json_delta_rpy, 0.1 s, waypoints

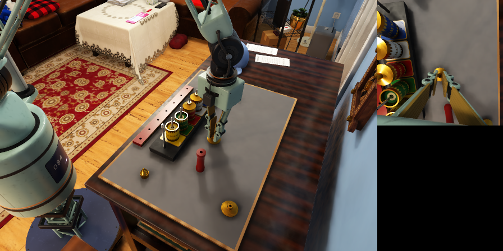R 720 51 48, 0 0 -100, 72 -70 0, 14. Camera 622 -562 707, 0 70 -71, 100 0 0

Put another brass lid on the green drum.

{"arm": {"position": {"x": 0.4, "y": -0.2, "z": 0.5}, "rotation": {"roll": 0.1, "pitch": 0.0, "yaw": -0.6}, "grip": 0.05}}
